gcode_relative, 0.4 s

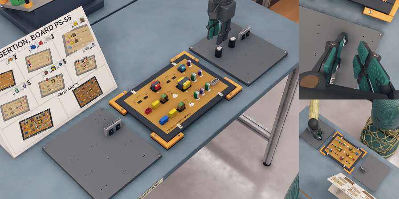R 764 -271 95, 0 0 -100, 100 9 0, 29. Camera -68 724 1102, 53 -44 -72, -63 -77 0

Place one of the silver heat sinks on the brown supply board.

G91 G1 X-2.4 Y-98.8 Z-3.8
